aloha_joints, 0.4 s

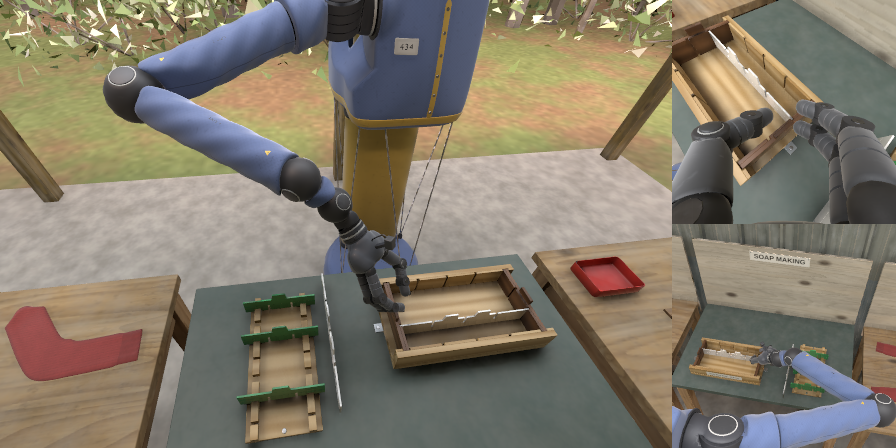R joints 66 65 -88 124 -30 -22 173, 713 -181 962, 50 51 -70, 72 -69 1, 28, tips 0 -26 176, 15 25 178, -15 24 177. Torso joints 803. Base. Camera 1087 -394 1605, -69 11 -71, 14 99 2
[1.158, 1.127, -1.542, 2.159, -0.524, -0.378, 3.012, 0.18, 0.000, -0.026, 0.176, 0.015, 0.025, 0.178, -0.015, 0.024, 0.177, 0.803, 0.000, 0.000, 0.000]

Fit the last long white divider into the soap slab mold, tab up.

[0.925, 1.126, -1.253, 2.177, -0.632, -0.448, 3.021, 0.18, 0.000, -0.026, 0.176, 0.015, 0.025, 0.178, -0.015, 0.025, 0.177, 0.803, 0.000, 0.000, 0.001]
